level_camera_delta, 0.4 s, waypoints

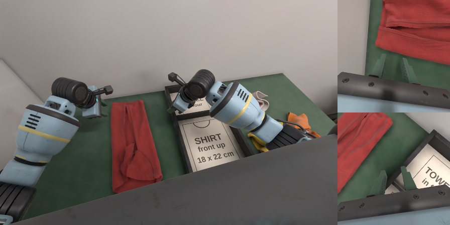R 16 512 431, -42 87 28, 42 -9 91, 35. L -274 514 416, 9 91 39, 16 38 -91, 36. Base. Head -15 52. Camera 1398, 0 79 61, 100 0 0

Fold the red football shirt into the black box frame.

R433517538500508511503 L495514534499465466503 B500500500
